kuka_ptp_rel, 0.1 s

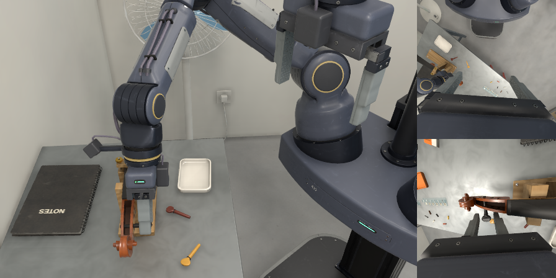R joints 33 43 46 94 -47 48 -115, 549 -182 109, 23 28 -93, -53 -77 -36, 32. L joints -48 23 -5 67 -13 104 42, 377 14 420, 0 0 -100, 0 100 0, 110. Torso joints 511. Camera 743 254 687, -48 -61 -63, -78 62 -1

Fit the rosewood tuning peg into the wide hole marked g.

R: PTP_REL {A1 0.60, A2 -1.65, A3 0.90, A4 0.90, A5 1.05, A6 0.62, A7 -0.14}
L: PTP_REL {A1 -0.03, A2 -0.03, A3 0.01, A4 0.05, A5 -0.01, A6 -0.02, A7 0.03}
